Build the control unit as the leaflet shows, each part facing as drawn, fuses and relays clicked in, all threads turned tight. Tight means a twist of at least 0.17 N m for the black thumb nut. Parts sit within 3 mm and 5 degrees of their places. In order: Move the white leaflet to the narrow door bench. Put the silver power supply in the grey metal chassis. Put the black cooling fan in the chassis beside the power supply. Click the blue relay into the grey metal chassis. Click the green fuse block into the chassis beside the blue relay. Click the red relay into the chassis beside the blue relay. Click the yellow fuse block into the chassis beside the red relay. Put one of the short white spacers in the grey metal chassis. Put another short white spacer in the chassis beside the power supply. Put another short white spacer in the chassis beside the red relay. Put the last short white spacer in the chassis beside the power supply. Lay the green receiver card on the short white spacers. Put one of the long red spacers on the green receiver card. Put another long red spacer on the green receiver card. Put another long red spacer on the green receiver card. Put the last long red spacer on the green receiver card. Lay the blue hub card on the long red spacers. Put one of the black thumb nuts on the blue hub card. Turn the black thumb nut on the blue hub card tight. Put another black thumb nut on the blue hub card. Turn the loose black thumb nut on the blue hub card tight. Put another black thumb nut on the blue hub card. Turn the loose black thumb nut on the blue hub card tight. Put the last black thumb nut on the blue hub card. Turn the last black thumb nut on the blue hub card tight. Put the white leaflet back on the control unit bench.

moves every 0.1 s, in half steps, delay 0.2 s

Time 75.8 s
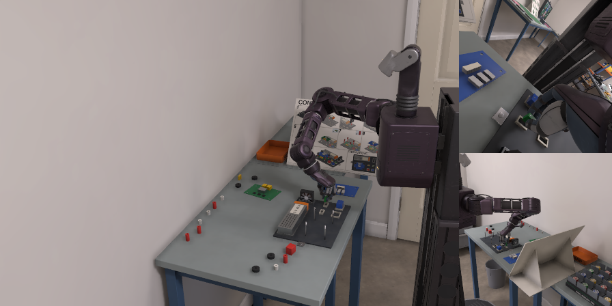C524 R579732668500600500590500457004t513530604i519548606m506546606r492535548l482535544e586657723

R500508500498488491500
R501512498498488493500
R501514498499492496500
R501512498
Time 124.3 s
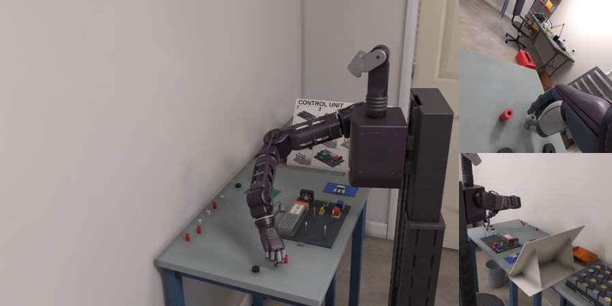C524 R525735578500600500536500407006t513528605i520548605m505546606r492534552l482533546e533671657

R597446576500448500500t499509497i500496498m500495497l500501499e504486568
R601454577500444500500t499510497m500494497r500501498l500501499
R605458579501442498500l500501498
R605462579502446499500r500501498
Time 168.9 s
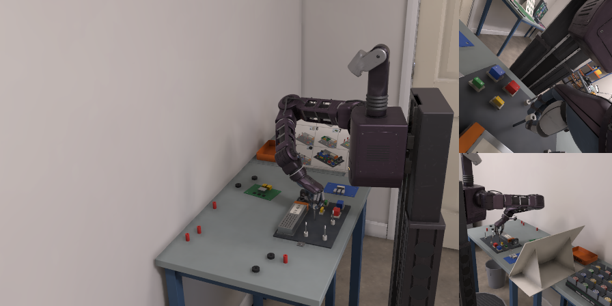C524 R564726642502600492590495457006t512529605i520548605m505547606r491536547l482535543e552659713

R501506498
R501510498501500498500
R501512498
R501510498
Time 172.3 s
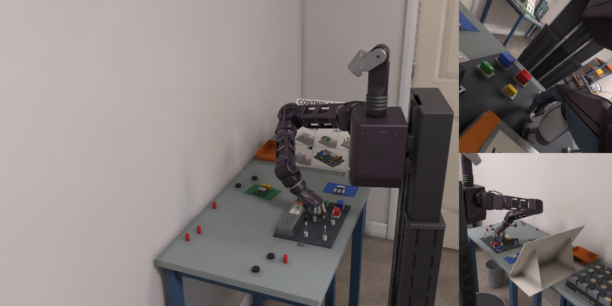C524 R564738642502600492590494457030t513516604i520558605m506558605r491534554l482533549e551667711

R501438498t500504500
R501450498
R501470498
R501486498
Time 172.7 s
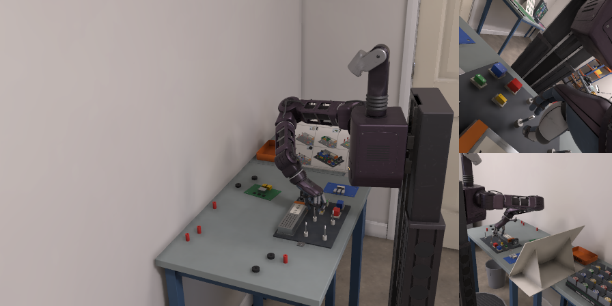C524 R564727642502600492590495457026t513520604i520558605m506558605r491534555l482533550e552661713

Rr500500501
hold
hold
R501484498
R501462498
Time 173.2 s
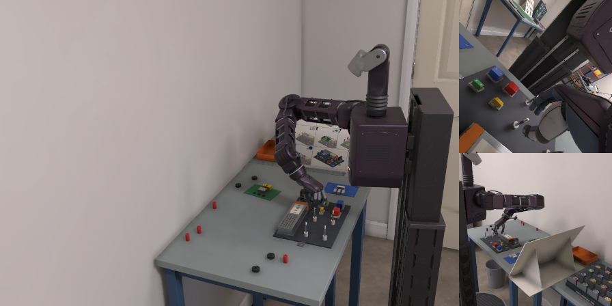C524 R563724642502600492590494457026t513520604i520558605m506558605r491534556l482533550e552659713

R501434498e502454507
R501418496
R501424496
R502446499
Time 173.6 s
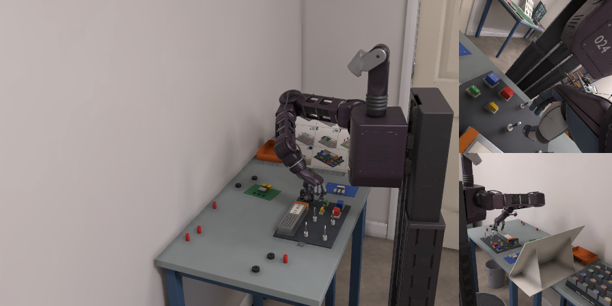C524 R563715643502600492590495457026t513520604i520558605m506558605r491534556l482533550e552654714

R501470498
R501488498
hold
hold
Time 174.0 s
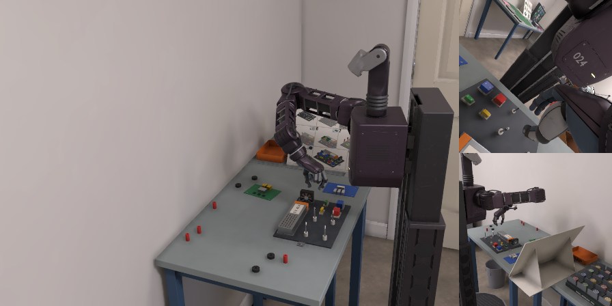C524 R563706642502600492590495457026t513520604i520558605m506558605r491534556l482533550e554647715

hold
R501498496498500499500
R503494488493504496500
R504486478485508494500e507496506
R503476468478512490500e508490508
R497466458470516490500e511494511
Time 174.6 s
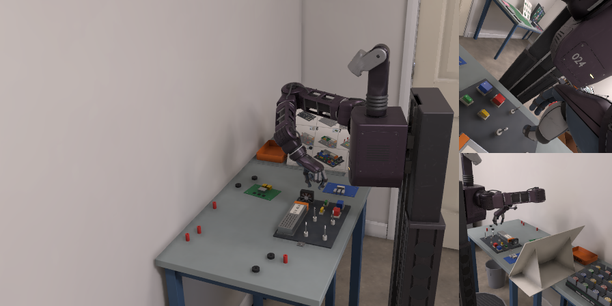C524 R564705642503599490590493457026t513520604i520558605m506558605r491534556l482533550e554648715

R491456450462524488500e515496512
R480446445454532487500e521496516
R464436442451540489500e523494521
R443428443449550490500e524496519
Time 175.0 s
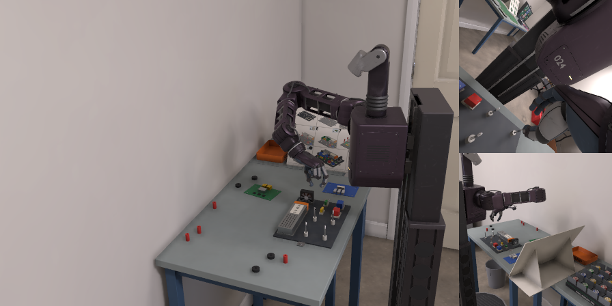C524 R563699634508595470583477450026t513520604i520558605m506558605r491534556l482533550e556646717

R421424449450558493500e525494521
R398426464454568496500e529496522
R378430483461576500500e531496523
R364440511469584500500e535498524
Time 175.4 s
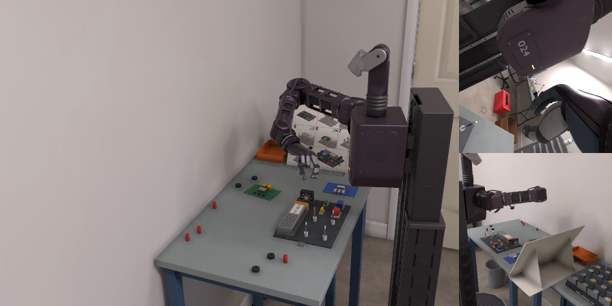C524 R553685622500579439563453438026t513520604i520558605m506558605r491534556l482533550e560644720

R357456538482588497500e538498527
R362478564493588494500e535500522
R375498586503586488500e537498523
R397518604514580481500e538498521
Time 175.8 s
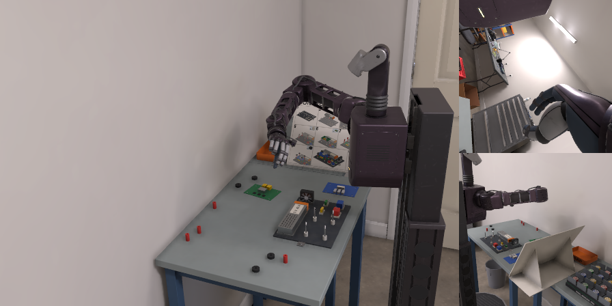C524 R526672623465566434524438426025t513520604i520558605m506558605r491534556l482533550e566643724

R426538612522570471500e538502521
R452546613526560466500e538502521
R481554607528548458500e535500518
R507554597527536455500e533500515
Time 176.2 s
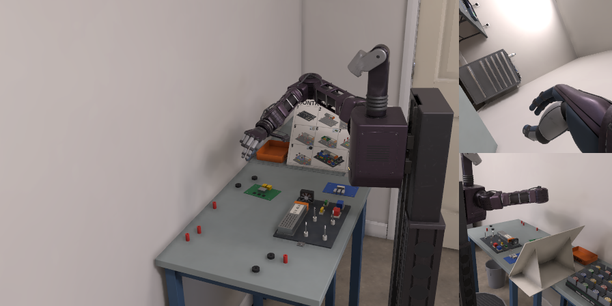C524 R504675643445575464474444422025t513520604i520558605m506558605r491534556l482533550e573642728

R528550580523526454500e530500512
R542544565519516453500e528500512
R549536549514508456500
R550526537509500461500
